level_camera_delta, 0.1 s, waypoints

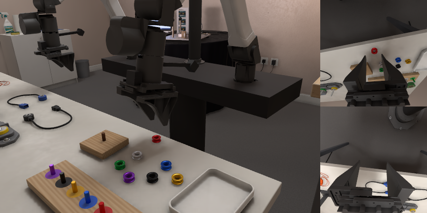R -390 227 1016, -5 100 5, 74 7 -66, 75. L -13 253 542, -14 98 -14, 68 -1 -73, 43. Camera 308, -1 38 92, 100 4 0

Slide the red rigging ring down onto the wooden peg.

L492510492497500504501
